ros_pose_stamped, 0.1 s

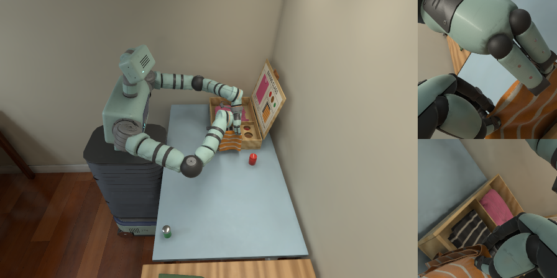R 524 -25 162, 13 -1 -99, 2 100 0, 1, tips 13 35 103, 17 49 104, 3 49 105. L 602 -23 162, 17 0 -98, -1 100 0, 0, tips 14 -35 102, 18 -48 105, 3 -48 103. Base. Camera 410 -979 1042, 3 72 -70, 100 -2 2
right_pose: {position: {x: 0.5239, y: -0.0251, z: 0.1622}, orientation: {x: 0.009, y: 0.998, z: -0.003, w: 0.067}}
right_gripper: {position: 0.0010}
right_thumb: {thumb_x: 0.0125, thumb_y: 0.0355, thumb_z: 0.1025}
right_index: {index_x: 0.0172, index_y: 0.0488, index_z: 0.1041}
right_middle: {middle_x: 0.0031, middle_y: 0.0493, middle_z: 0.1047}
left_pose: {position: {x: 0.6015, y: -0.0233, z: 0.1621}, orientation: {x: -0.007, y: 0.996, z: -0.001, w: 0.087}}
left_gripper: {position: 0.0005}
left_thumb: {thumb_x: 0.0140, thumb_y: -0.0353, thumb_z: 0.1022}
left_index: {index_x: 0.0175, index_y: -0.0484, index_z: 0.1046}
left_middle: {middle_x: 0.0033, middle_y: -0.0483, middle_z: 0.1035}
base: {forward: 0.0000, left: 0.0000, turn_left: 0.000}

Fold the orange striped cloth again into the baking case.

right_pose: {position: {x: 0.5239, y: -0.0068, z: 0.1563}, orientation: {x: 0.008, y: 0.998, z: -0.001, w: 0.069}}
right_gripper: {position: 0.0000}
right_thumb: {thumb_x: 0.0139, thumb_y: 0.0454, thumb_z: 0.0985}
right_index: {index_x: 0.0169, index_y: 0.0408, index_z: 0.1011}
right_middle: {middle_x: 0.0034, middle_y: 0.0467, middle_z: 0.1033}
left_pose: {position: {x: 0.6014, y: -0.0049, z: 0.1564}, orientation: {x: -0.007, y: 0.996, z: -0.001, w: 0.085}}
left_gripper: {position: 0.0000}
left_thumb: {thumb_x: 0.0144, thumb_y: -0.0448, thumb_z: 0.0983}
left_index: {index_x: 0.0169, index_y: -0.0406, index_z: 0.1017}
left_middle: {middle_x: 0.0035, middle_y: -0.0470, middle_z: 0.1030}
base: {forward: 0.0001, left: 0.0000, turn_left: 0.000}
